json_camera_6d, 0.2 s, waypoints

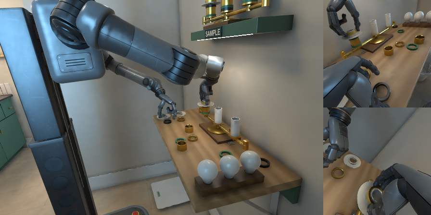R 232 -38 955, 9 94 32, -4 -32 95, 41, tips 16 18 124, 26 75 125, 6 75 125, -13 40 66. L 33 52 1031, -8 100 -5, -94 -7 33, 47, tips 16 -3 123, 27 -89 124, 6 -44 75, -13 -40 66. Base. Camera 421, -9 -94 -33
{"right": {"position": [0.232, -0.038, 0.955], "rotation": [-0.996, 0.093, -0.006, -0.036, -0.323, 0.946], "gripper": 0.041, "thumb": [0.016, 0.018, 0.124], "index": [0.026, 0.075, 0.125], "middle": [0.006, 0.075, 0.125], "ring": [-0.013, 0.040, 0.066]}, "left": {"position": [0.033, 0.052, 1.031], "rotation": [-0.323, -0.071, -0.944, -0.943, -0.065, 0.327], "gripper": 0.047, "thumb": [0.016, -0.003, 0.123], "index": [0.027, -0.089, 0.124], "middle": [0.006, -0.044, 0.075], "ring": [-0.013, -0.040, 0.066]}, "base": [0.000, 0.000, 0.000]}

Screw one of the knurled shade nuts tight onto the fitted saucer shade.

{"right": {"position": [0.233, -0.037, 0.956], "rotation": [-0.988, 0.038, 0.150, 0.129, -0.334, 0.934], "gripper": 0.025, "thumb": [0.018, 0.036, 0.120], "index": [0.026, 0.069, 0.123], "middle": [0.006, 0.068, 0.122], "ring": [-0.013, 0.040, 0.064]}, "left": {"position": [0.033, 0.052, 1.031], "rotation": [-0.323, -0.071, -0.944, -0.943, -0.065, 0.327], "gripper": 0.046, "thumb": [0.017, -0.003, 0.123], "index": [0.027, -0.088, 0.124], "middle": [0.006, -0.044, 0.075], "ring": [-0.013, -0.040, 0.067]}, "base": [0.000, 0.000, 0.000]}
